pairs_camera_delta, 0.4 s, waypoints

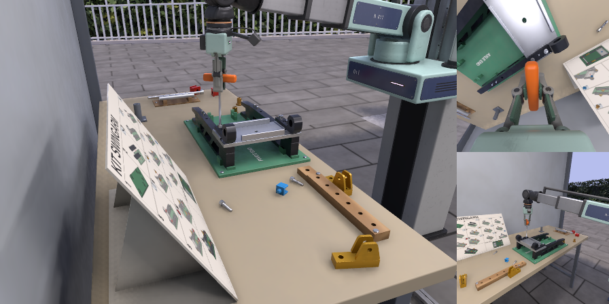R -24 -179 905, 0 91 42, -24 41 -88, 16. Base. Camera 1237, -3 -90 -43

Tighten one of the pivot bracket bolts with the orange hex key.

position x=+0 y=+3 z=+1 rotation rx=-0.1 ry=+24.5 rz=+11.4 grip=-16 | base forward=+0 left=+0 turn_left=+0.0
